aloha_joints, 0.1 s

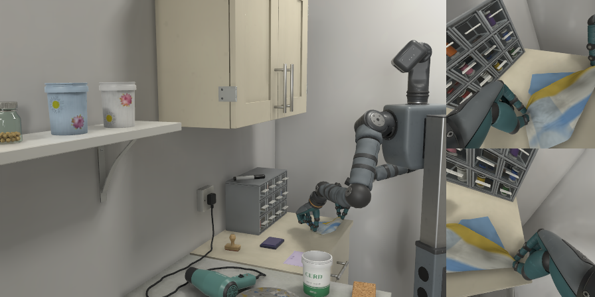R joints 49 14 -95 92 12 -61 84, 389 87 25, -3 14 -99, 96 29 1, 0, tips 16 34 124, 19 47 124, 6 45 62, -10 43 56, -22 42 51. L joints -33 26 6 118 16 -48 33, 315 271 16, 6 -17 -98, -95 -32 0, 0, tips 16 -30 124, 18 -45 124, 7 -43 68, -10 -40 61, -21 -40 55. Torso joints 817. Camera -1285 1165 621, 94 -30 -15, -31 -95 -1
[-0.568, 0.458, 0.110, 2.061, 0.271, -0.842, 0.581, 0.00, 0.016, -0.030, 0.124, 0.018, -0.045, 0.124, 0.007, -0.043, 0.068, -0.010, -0.040, 0.061, -0.021, -0.040, 0.055, 0.847, 0.238, -1.657, 1.605, 0.203, -1.066, 1.460, 0.00, 0.016, 0.034, 0.124, 0.019, 0.047, 0.124, 0.006, 0.045, 0.062, -0.010, 0.043, 0.056, -0.022, 0.042, 0.051, 0.817]

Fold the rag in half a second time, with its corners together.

[-0.568, 0.454, 0.108, 2.053, 0.264, -0.833, 0.579, 0.00, 0.015, -0.041, 0.122, 0.019, -0.038, 0.121, 0.007, -0.043, 0.066, -0.010, -0.040, 0.058, -0.021, -0.040, 0.054, 0.848, 0.238, -1.657, 1.605, 0.205, -1.066, 1.459, 0.00, 0.016, 0.043, 0.121, 0.019, 0.038, 0.121, 0.006, 0.045, 0.062, -0.010, 0.043, 0.056, -0.022, 0.042, 0.051, 0.817]
